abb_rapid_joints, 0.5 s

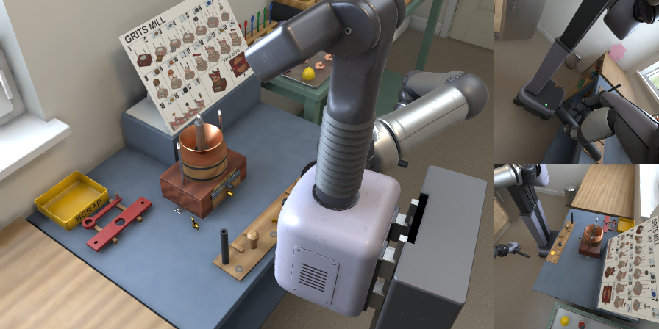R joints 73 130 67 78 -49 -89 -140, 13 -527 905, -10 2 -99, 25 97 -1, 12, tips 12 27 104, 19 51 105, 5 52 105, -8 36 47. Torso joints 817. Base. Camera -55 506 1795, 32 -65 -69, -90 -44 -1
MoveAbsJ [73.3,129.7,67.5,78.0,-48.5,-89.5,-139.6], vmax, fine, tool0;
g_MoveTo 11.6;
Set_thumb [11.8,27.2,104.5];
Set_index [18.9,51.3,104.8];
Set_middle [5.3,51.6,105.3];
Set_ring [-8.2,35.8,46.9];
Set_torso [816.6];
Set_base [0.0,0.0,0.0];

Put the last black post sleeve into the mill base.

MoveAbsJ [64.7,116.2,83.3,76.2,-35.5,-93.0,-89.9], vmax, fine, tool0;
g_MoveTo 0.0;
Set_thumb [13.3,42.4,99.5];
Set_index [18.8,44.2,102.4];
Set_middle [4.7,42.5,101.1];
Set_ring [-8.2,35.8,46.8];
